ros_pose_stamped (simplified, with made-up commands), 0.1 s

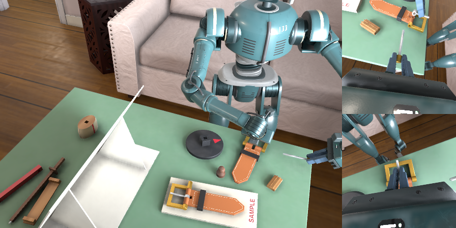R 433 -28 47, -54 26 -80, 44 90 0, 5. L 541 149 52, -19 -71 -68, -96 27 0, 15. Base. Camera 1333 -334 979, -74 -4 -67, -5 100 0
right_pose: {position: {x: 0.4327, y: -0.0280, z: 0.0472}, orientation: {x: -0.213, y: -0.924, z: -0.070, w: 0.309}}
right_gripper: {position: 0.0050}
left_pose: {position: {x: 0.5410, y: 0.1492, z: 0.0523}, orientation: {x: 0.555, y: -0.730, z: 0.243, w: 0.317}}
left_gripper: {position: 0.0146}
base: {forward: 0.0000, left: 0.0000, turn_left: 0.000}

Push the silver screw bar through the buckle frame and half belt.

right_pose: {position: {x: 0.4326, y: -0.0280, z: 0.0412}, orientation: {x: -0.213, y: -0.925, z: -0.070, w: 0.307}}
right_gripper: {position: 0.0000}
left_pose: {position: {x: 0.5308, y: 0.1267, z: 0.0493}, orientation: {x: 0.509, y: -0.762, z: 0.224, w: 0.331}}
left_gripper: {position: 0.0000}
